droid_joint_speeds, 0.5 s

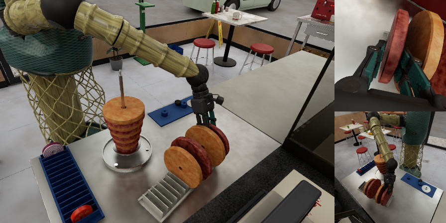R joints 110 21 43 76 -83 -49 70, 983 -181 152, 37 -11 -92, -30 -95 0, 29. Torso joints 685. Camera 1090 -872 744, -31 73 -60, 90 42 5

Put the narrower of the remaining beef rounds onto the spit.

[0.00, 0.00, 0.00, 0.00, 0.00, 0.00, 0.00, 0.87, 0.000]
